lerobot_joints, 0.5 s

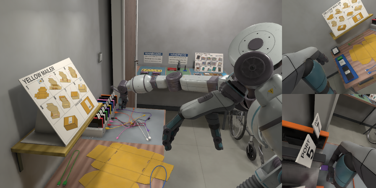R joints 108 43 -102 27 -97 69 -79, 874 -732 22, 24 25 -94, -30 -90 -31, 0, tips 22 51 133, 28 66 136, 9 56 78. L joints 25 83 51 130 92 -101 35, 453 450 480, 0 0 -100, -100 0 0, 119, tips 21 14 152, 30 -130 154, 6 -130 154. Torso joints 420. Base. Camera 565 999 825, 7 -94 -35, -100 -8 2
{"right_j1.pos": 108.3, "right_j2.pos": 43.4, "right_j3.pos": -101.8, "right_j4.pos": 27.1, "right_j5.pos": -96.8, "right_j6.pos": 69.2, "right_j7.pos": -78.7, "right_grip.pos": 0, "right_thumb_x.pos": 21.8, "right_thumb_y.pos": 50.8, "right_thumb_z.pos": 133.1, "right_index_x.pos": 27.5, "right_index_y.pos": 65.8, "right_index_z.pos": 136.4, "right_middle_x.pos": 9.0, "right_middle_y.pos": 55.6, "right_middle_z.pos": 78.1, "left_j1.pos": 24.8, "left_j2.pos": 82.6, "left_j3.pos": 51.1, "left_j4.pos": 130.4, "left_j5.pos": 92.0, "left_j6.pos": -101.4, "left_j7.pos": 35.3, "left_grip.pos": 100, "left_thumb_x.pos": 21.4, "left_thumb_y.pos": 13.5, "left_thumb_z.pos": 151.9, "left_index_x.pos": 29.9, "left_index_y.pos": -129.6, "left_index_z.pos": 153.6, "left_middle_x.pos": 5.8, "left_middle_y.pos": -130.1, "left_middle_z.pos": 154.5, "t1.pos": 420.5, "forward.pos": 0.0, "left.pos": 0.0, "turn_left.pos": 0.0}

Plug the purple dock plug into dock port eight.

{"right_j1.pos": 106.8, "right_j2.pos": 37.2, "right_j3.pos": -100.3, "right_j4.pos": 15.0, "right_j5.pos": -94.9, "right_j6.pos": 68.8, "right_j7.pos": -85.3, "right_grip.pos": 0, "right_thumb_x.pos": 28.7, "right_thumb_y.pos": 75.0, "right_thumb_z.pos": 117.2, "right_index_x.pos": 33.6, "right_index_y.pos": 41.5, "right_index_z.pos": 117.3, "right_middle_x.pos": 8.9, "right_middle_y.pos": 55.6, "right_middle_z.pos": 78.2, "left_j1.pos": 24.6, "left_j2.pos": 82.9, "left_j3.pos": 50.7, "left_j4.pos": 130.1, "left_j5.pos": 91.9, "left_j6.pos": -100.9, "left_j7.pos": 35.4, "left_grip.pos": 100, "left_thumb_x.pos": 21.4, "left_thumb_y.pos": 13.5, "left_thumb_z.pos": 151.9, "left_index_x.pos": 29.9, "left_index_y.pos": -129.6, "left_index_z.pos": 153.6, "left_middle_x.pos": 5.8, "left_middle_y.pos": -130.1, "left_middle_z.pos": 154.5, "t1.pos": 420.6, "forward.pos": 0.5, "left.pos": -0.1, "turn_left.pos": 0.0}
